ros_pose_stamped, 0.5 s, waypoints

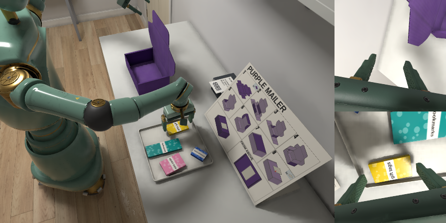R 612 -375 36, 0 2 -100, -100 -6 0, 107. L 636 211 249, 75 -22 -63, -65 -4 -76, 60. Base. Camera 393 -888 828, 20 59 -79, 95 -32 0
right_pose: {position: {x: 0.6124, y: -0.3746, z: 0.0358}, orientation: {x: -0.728, y: 0.685, z: 0.006, w: 0.006}}
right_gripper: {position: 0.1070}
left_pose: {position: {x: 0.6356, y: 0.2107, z: 0.2488}, orientation: {x: -0.618, y: 0.657, z: -0.372, w: 0.221}}
left_gripper: {position: 0.0600}
base: {forward: 0.0000, left: 0.0000, turn_left: 0.000}

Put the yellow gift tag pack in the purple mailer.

right_pose: {position: {x: 0.6123, y: -0.3742, z: 0.0186}, orientation: {x: -0.726, y: 0.688, z: 0.002, w: 0.008}}
left_pose: {position: {x: 0.6355, y: 0.2108, z: 0.2489}, orientation: {x: -0.618, y: 0.657, z: -0.372, w: 0.221}}
base: {forward: 0.0001, left: -0.0001, turn_left: 0.000}
